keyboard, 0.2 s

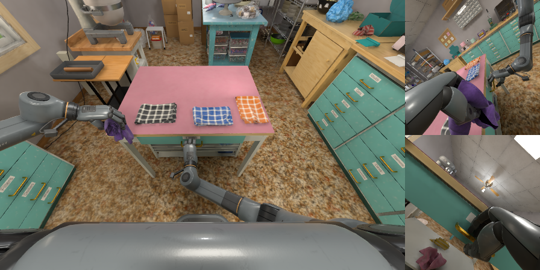R -78 672 399, -1 70 71, -3 -71 70, 25, tips 17 26 124, 25 68 125, 6 68 124, -14 68 121. L -352 443 355, 24 97 9, -88 25 -40, 15, tips 17 -31 123, 25 -63 124, 6 -62 125, -14 -58 121. Base. Head 0 54. Camera 695, 0 81 58, 100 0 0

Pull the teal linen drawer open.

R> f5 w1 L> x1
